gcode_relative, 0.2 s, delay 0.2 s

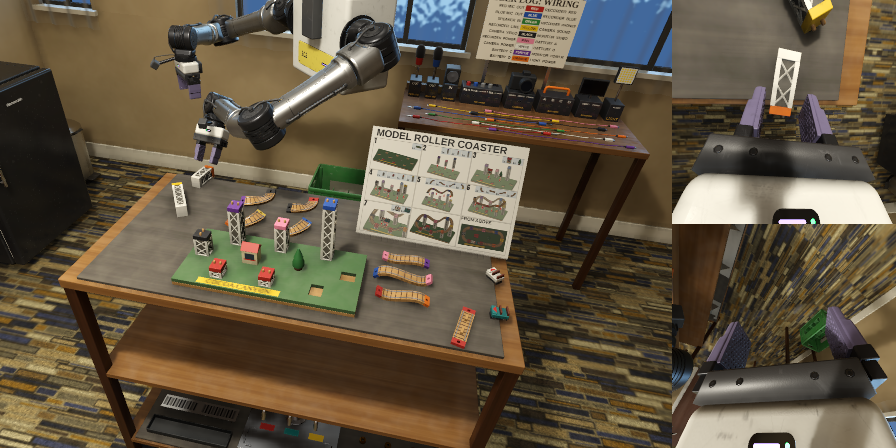R 385 -339 208, 0 0 -100, 0 -100 0, 94. L 440 -78 77, 46 36 -81, 62 -79 0, 43. Base. Camera 858 1213 782, -48 -65 -58, -83 56 6

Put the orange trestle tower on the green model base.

T2 G91 G1 X-0.1 Y-0.1 Z-3.1 A0.0 B0.0 C-0.5 S43.2
